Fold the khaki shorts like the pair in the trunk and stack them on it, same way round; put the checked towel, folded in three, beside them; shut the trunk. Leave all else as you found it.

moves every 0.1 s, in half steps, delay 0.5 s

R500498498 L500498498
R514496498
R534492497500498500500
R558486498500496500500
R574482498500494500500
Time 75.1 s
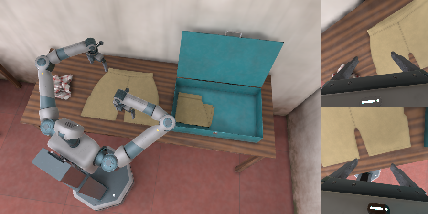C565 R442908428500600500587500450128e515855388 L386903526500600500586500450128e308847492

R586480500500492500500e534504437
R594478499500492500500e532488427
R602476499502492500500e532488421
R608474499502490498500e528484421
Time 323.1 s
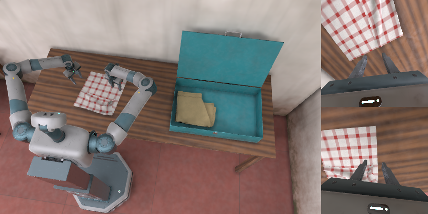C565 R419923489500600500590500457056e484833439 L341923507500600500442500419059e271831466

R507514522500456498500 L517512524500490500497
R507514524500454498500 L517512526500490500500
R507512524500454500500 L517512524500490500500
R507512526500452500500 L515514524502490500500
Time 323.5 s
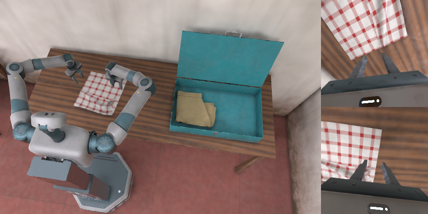C565 R420925493500600501597500477056e483834439 L344925511500600500446501416059e274832467

R507512524502452500500 L517514524502490500500
R507514526502452500500 L517512526502490500500
R507514526502452500500e480510513 L517512526500490500500
R505514526500452500500e476512513 L517512526500490500500e540520509
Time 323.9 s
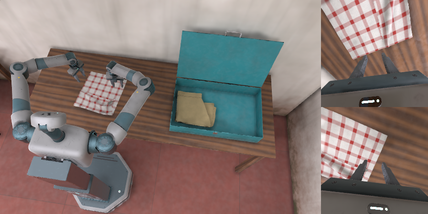C565 R421928497500600500600500502056e481836441 L346927515500600500450500413056e279834469

R507512526500452498500 L517514526500490500500e542514509
R505510526502452498500 L517512526502492500500
R505512524502452500500 L517512526502492500500
R507512524502452500500 L515512524502492500500
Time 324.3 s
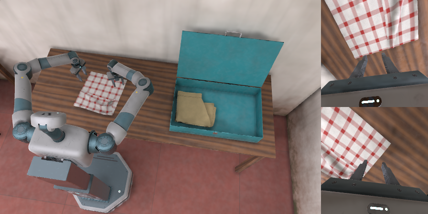C565 R422930501500600500596500530056e479839442 L349930520500600500455500410056e284837470

R507512524500454500500 L515512524500490500500
R507512524500456500500 L515512524500490500500
R507512522500458500500 L515512524500490500500
R505512522502458500500 L515512522502492500500
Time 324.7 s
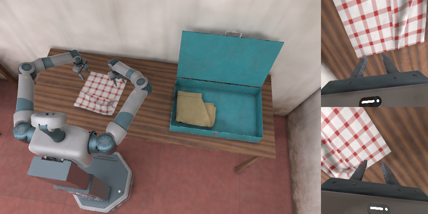C565 R423933506500600500584500555056e476840443 L352932524500600500460500408056e290839471

R505510520502460498500 L513510520502492500500
R505510520502462498500 L513508520502492500500
R504508518500464498497 L512508518
R504508516500466500500e476512511 L512508518500494500500
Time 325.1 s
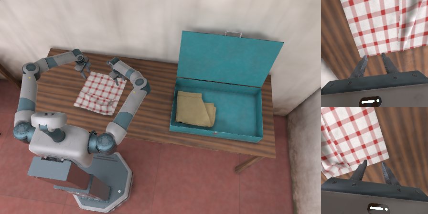C565 R424935510500600500566500575056e474844445 L354935529500600500465500406056e295842472

R504508516500470500500e478506507 L512508516500494500500
R504506514502474500500e480508509 L508506514502494500500
R502504512502476500500 L508504510502494500500
L504502506
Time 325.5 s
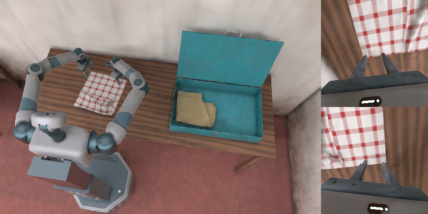C565 R425937514500600500548500588056e471846446 L356937532500600500470500405056e300844473

hold
hold
hold
R494498484500486500497 L497498480500502500503
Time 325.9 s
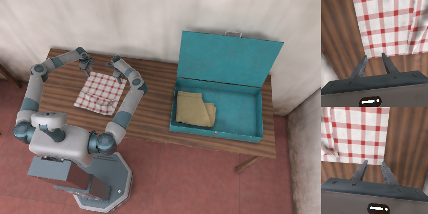C565 R426939517500600500532500595053e469847447 L358938535500600500473500404056e304846473

R487498470500474500496 L495500462500502500507
R479498453500464500500 L492500444
R472498443500462500500 L490498432500502500504e452486497
R468500433500462500500 L490498420e448482495
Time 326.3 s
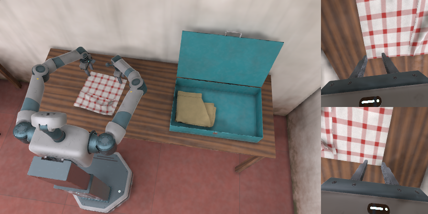C565 R426939518500600501527499596053e469847447 L359939536500600501474501403056e305847473

R466500429500462500496 L490498412500502500505e450478495
R464500423500462500500 L489502404
R462500419500460500497 L489500400498502500504
R460500415498460500500e510492496 L489502398
